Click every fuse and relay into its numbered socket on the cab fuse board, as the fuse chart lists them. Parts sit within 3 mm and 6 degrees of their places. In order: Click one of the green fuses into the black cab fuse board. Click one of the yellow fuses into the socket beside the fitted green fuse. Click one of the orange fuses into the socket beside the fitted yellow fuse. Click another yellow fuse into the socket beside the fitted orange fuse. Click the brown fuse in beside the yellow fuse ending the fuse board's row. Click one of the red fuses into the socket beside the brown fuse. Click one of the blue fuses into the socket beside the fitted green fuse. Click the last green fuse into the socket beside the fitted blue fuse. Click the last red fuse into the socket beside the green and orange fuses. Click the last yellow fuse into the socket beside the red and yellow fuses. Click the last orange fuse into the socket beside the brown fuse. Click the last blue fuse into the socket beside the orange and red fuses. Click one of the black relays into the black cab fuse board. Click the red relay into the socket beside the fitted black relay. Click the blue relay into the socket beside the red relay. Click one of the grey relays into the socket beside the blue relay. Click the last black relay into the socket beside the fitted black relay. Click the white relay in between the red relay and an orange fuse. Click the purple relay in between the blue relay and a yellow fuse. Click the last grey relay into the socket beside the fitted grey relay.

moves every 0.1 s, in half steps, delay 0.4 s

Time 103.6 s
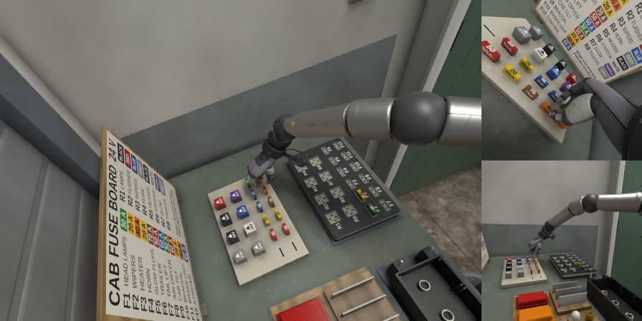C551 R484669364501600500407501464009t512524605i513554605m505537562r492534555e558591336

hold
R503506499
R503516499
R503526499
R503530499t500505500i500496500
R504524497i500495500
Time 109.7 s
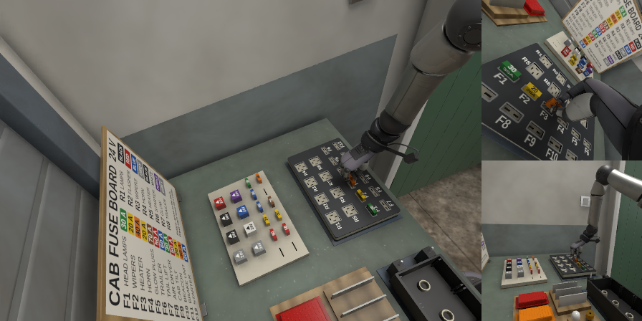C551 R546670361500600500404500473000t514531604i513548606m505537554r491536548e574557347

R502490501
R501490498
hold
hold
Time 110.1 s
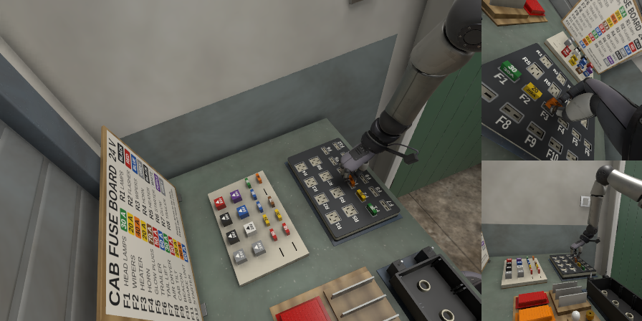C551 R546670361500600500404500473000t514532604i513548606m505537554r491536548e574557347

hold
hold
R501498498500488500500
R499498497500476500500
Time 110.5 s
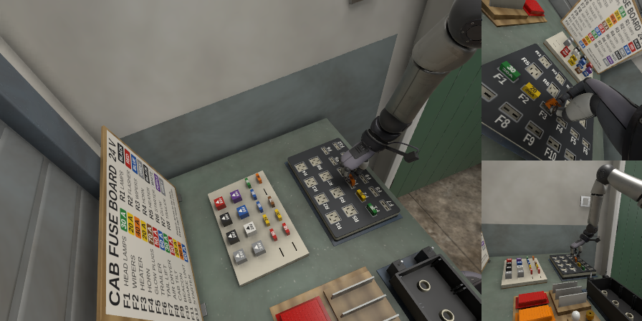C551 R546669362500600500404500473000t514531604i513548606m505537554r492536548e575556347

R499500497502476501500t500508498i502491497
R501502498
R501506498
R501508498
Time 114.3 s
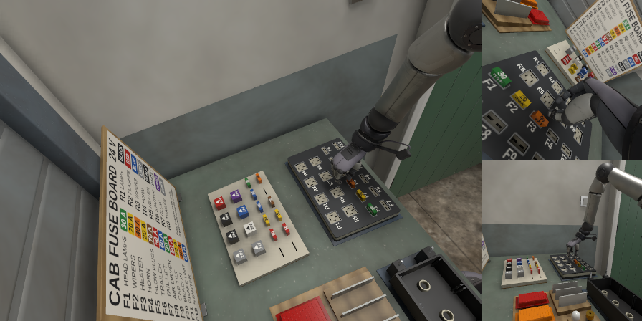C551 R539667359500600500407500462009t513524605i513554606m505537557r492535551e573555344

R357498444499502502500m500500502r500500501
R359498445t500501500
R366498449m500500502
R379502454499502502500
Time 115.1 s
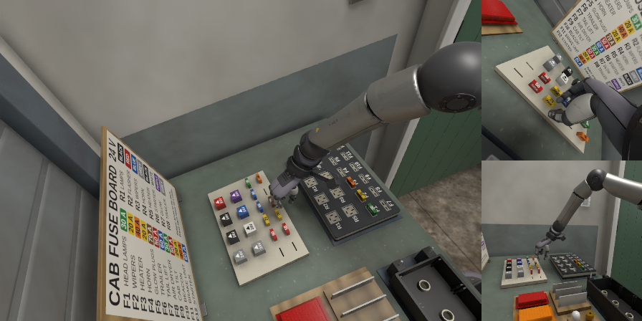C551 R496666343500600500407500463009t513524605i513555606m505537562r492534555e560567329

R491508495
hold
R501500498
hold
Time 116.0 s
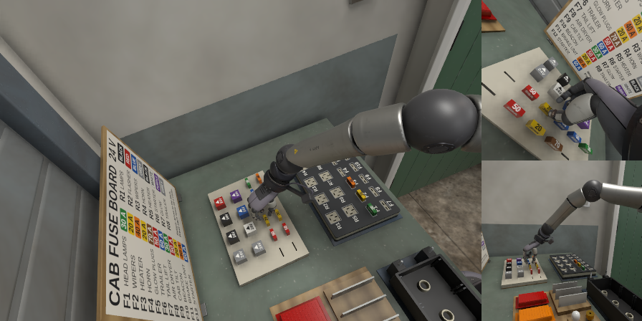C551 R483670338500600500407500464009t513524605i513555606m505537562r492534555e556580323

R501524498t500506500i501493500
R503518499t500506500i501493500
Rt500506500i501493500
R503504499t500502499
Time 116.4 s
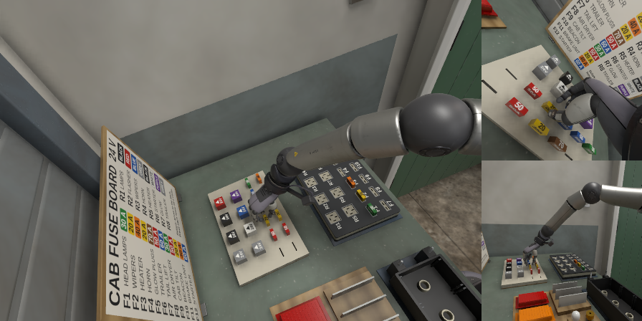C551 R483673338500600500407500464009t513525605i513555606m505537562r492534555e555582323

Rt501505498i501494498m500500499r500500499
Rt501508497i501491496m500500497r500500497
Rt501509497i501493496
Rt500511497i501491497m500500497
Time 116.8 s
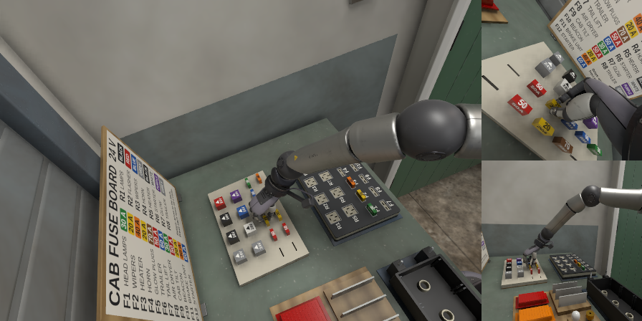C551 R483676338500600500407500464000t513530605i514548607m505537562r492534555e555585323

Rt501510497m500500497r500500498
Rr500500498
hold
Ri502490497m500500497r500500498
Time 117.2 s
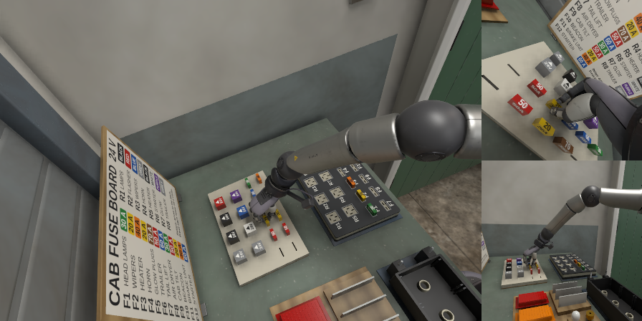C551 R483676338500600500407500464000t513530605i513547605m505537560r492534553e555585323

hold
hold
R501492498r500501499
R503484499
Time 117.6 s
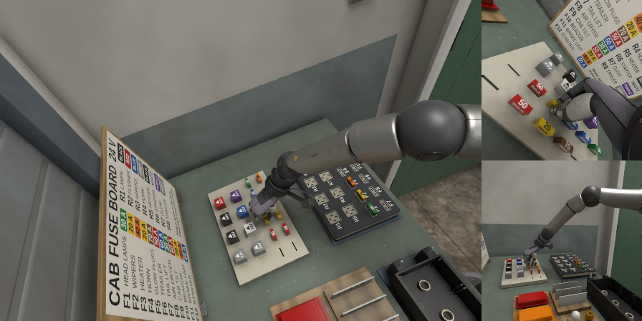C551 R483676338500600500407500464000t513531605i513548606m505537557r492534551e555585323

R503472499
R504460500
R513446505t501509498r500501499e509450500
R526436511e516432508
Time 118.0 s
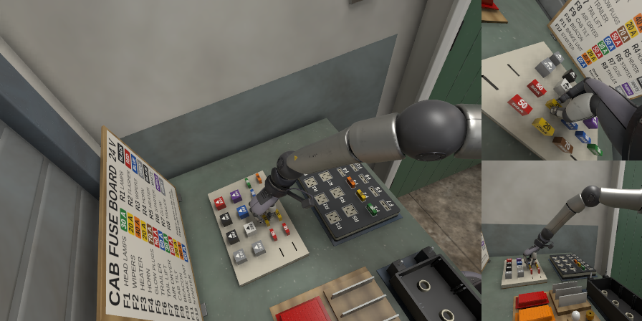C551 R483676338500600500407500464000t513531605i514548606m505537555r492534549e555585323

R551440527500502500500
R579452544
R605472558
R624486566501502498500
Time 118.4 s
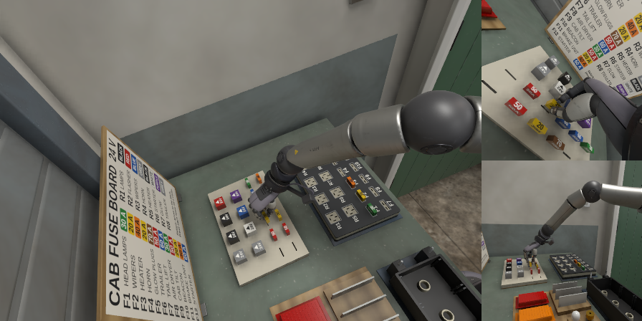C551 R484670339500600500407499464000t513531605i514548606m505537555r492535548e555580323

R632494570e552440573
R637498571501502498500e555448572
R637500571500502500500
R637500571
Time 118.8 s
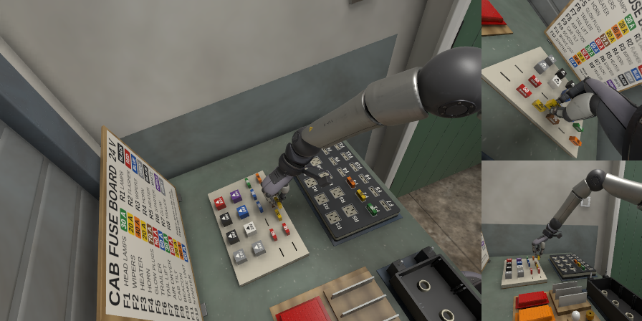C551 R496663346499600500406499465000t513531605i514548606m505537555r492536548e560568328

R634500571500502500500
R629502569
R615510561499502497500
R594520550499502497500e525508543
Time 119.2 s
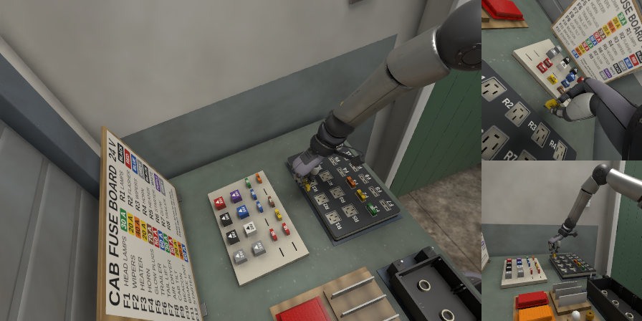C551 R517662358499600500406499466000t513531605i514548606m505537555r492536548e568558339

R565528535
R539530521500502500500
R519524508
R506516501
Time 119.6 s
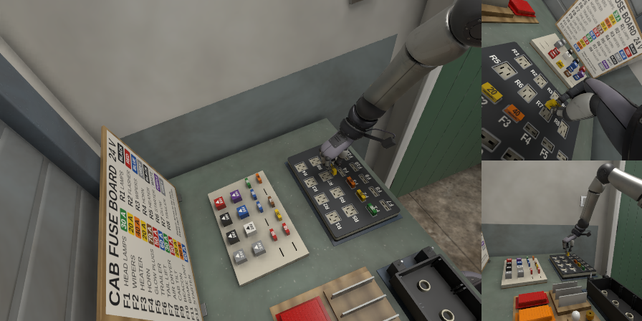C551 R536663369499600500406499467000t513531605i514548606m505537555r492536548e575555347

Rt502509497
R501504498
hold
hold
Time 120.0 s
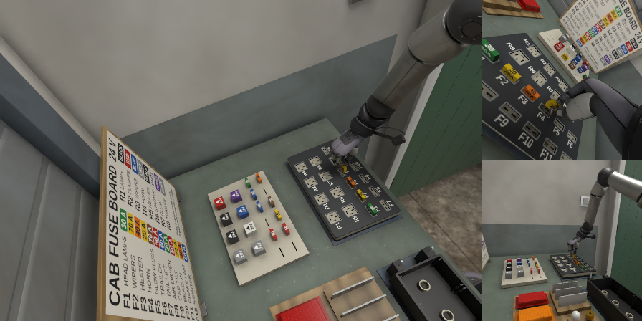C551 R542667372500600500405500468000t513531605i514548606m505537555r492536548e577558352

hold
hold
hold
hold
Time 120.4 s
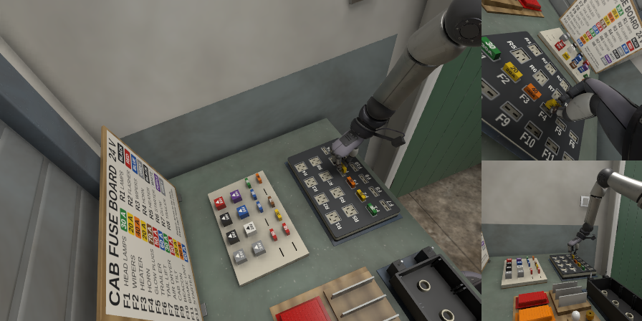C551 R543669372500600500405500468000t513531605i514548606m505537555r492536548e577559353

R499498497
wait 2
R501500498500502500500
R501502498500506500500
R501506498
R501510498
R501512498
R500512500
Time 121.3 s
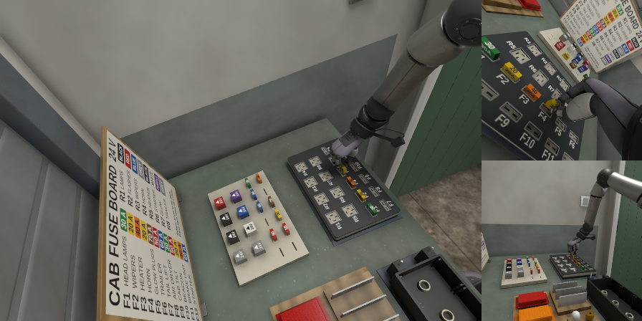C551 R542669372500600500405500469000t513531605i514548606m505537555r492536548e577559353

hold
R502508501
hold
hold
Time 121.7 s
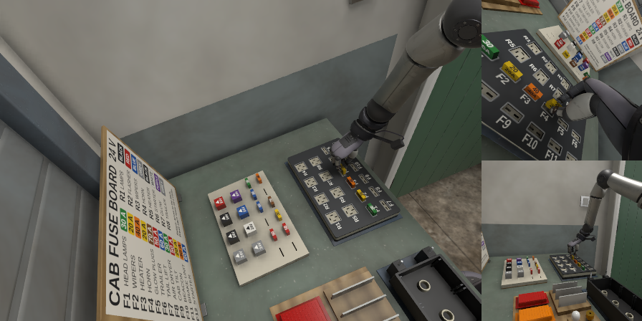C551 R542670372500600500404500471000t513531605i514548606m505537555r492536548e577560353

hold
R502498501
R502492501
R500490500
R499488497
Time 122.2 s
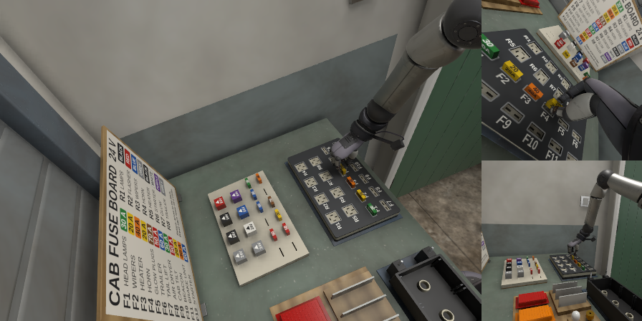C551 R542671372499600500404499471000t513531605i514548606m505537555r492536548e577560354

hold
R502494496
hold
hold
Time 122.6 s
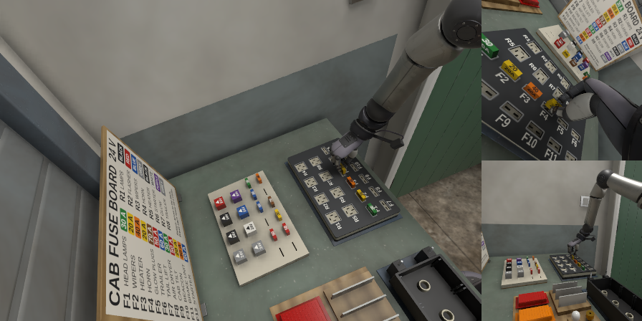C551 R542670373500600500404500471000t513531605i514548606m505537555r492536548e577560353

hold
R501500498500498500500
R501504498
R501508498
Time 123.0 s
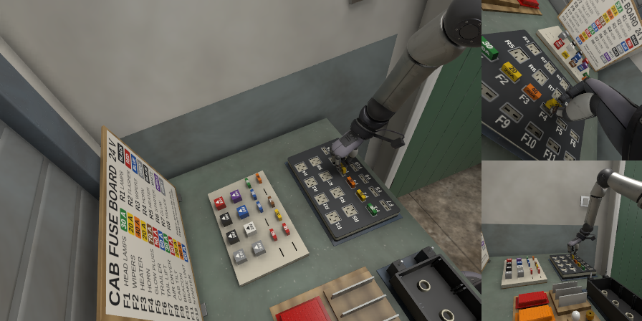C551 R542669372500600500404500471000t513531605i514548606m505537555r492536548e577559353

R501512498
R501512498
hold
hold
hold
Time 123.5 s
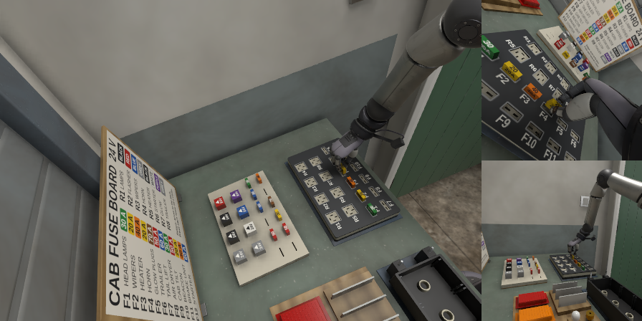C551 R542670372500600500405500470000t513531605i514548606m505537555r492536548e577560353

R501506498t502511497i501487495
R502508501t503518493i503479491r500500501
R502514501t504526488i505473486r499500500
R502518501m500501499r500500499
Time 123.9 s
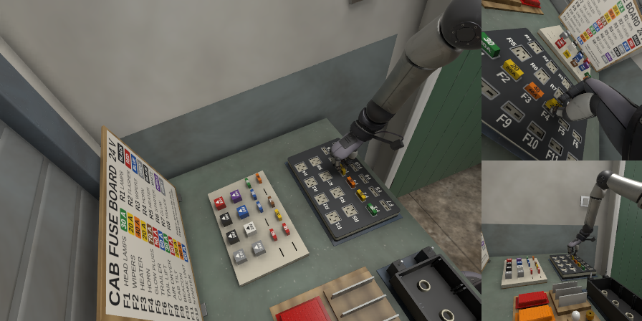C551 R542671372500600500405500470000t513531605i514548606m505537555r492536548e577561354

R503522499t504526488
R503522499m500501499
R501522498
hold
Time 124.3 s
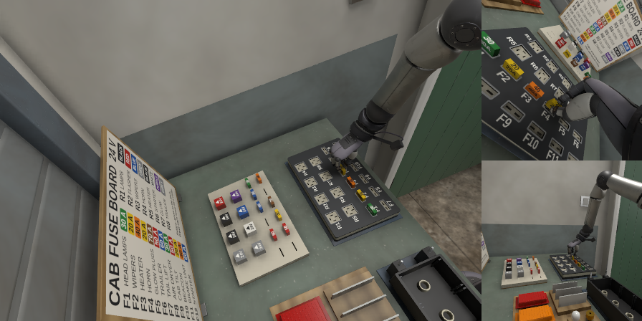C551 R542672373499600500405499470000t513531605i514547606m505537555r491536548e577561354

R500508500
R501498498t502526487m500500499
R501494498
R501494498
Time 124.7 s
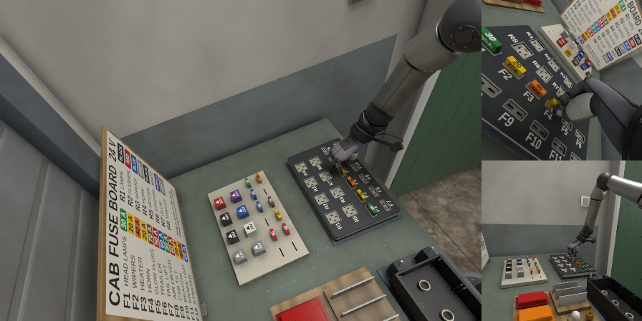C551 R543673373499600500405499470000t513532605i514547606m505538554r492536547e577563355

R501494498
hold
hold
R501496498t502520492i503480491
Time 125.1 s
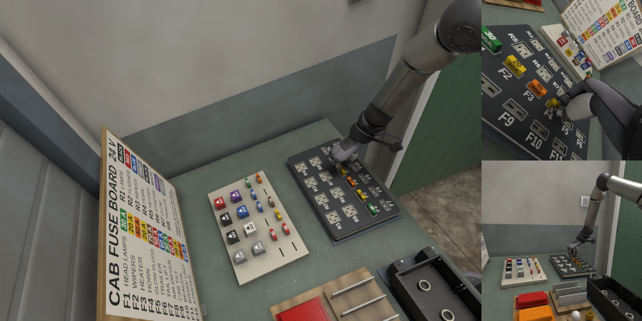C551 R543674373500600500405500470000t513531605i514546606m505538553r492536547e577563355

Rt501507498i501493498
R501490498t500499500i500501500
R499478497t500498500i499502500
R496468495t500497499i500503499
R486462492t500497499i499504499
R467466485500498500500t500494500i499507500m500498503r500499504e497480480
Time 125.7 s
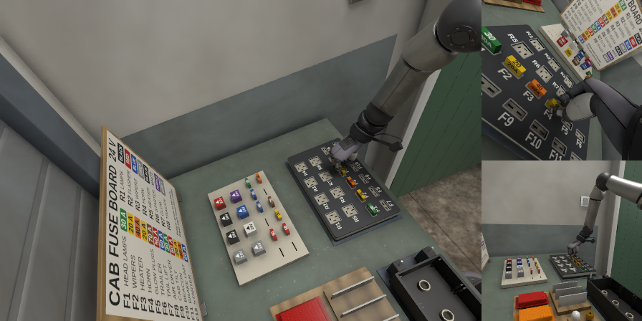C551 R543673373500600500405500470000t513530605i514547606m505538553r492536547e577562355

R444474477t500496500i499505500m500499503r500498505e491490479
R417484469500496500500m500500505r500498505e481502476
R396492461m500500503r500499504e469514470
R381496455500496500500m500498504r500500503e460526465
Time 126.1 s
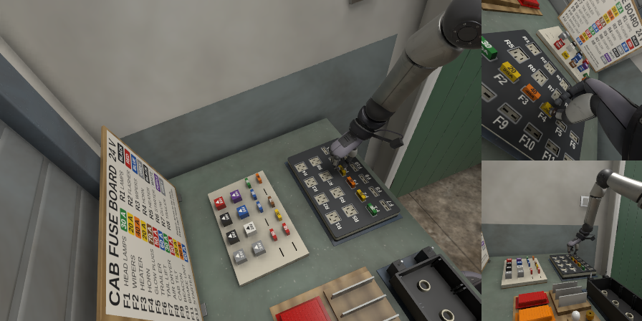C551 R541669372500600500405500470005t513527604i514551605m505538553r492536547e576559352

R372496450m500499504e454534459
R370498451502496501500m500499503e450542453
R370496451r500500501e449548448
R373498453502496501500m500501501e449558446
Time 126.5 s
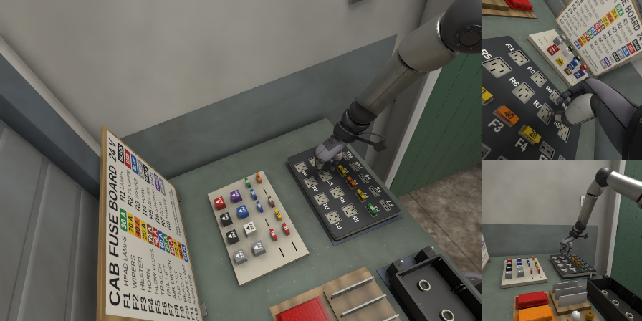C551 R528666368500600500405500468010t513524604i513555605m506537558r492533554e574559349

R379500454
R395504458m500501501
R414510466499498502500
R442514473499498502500
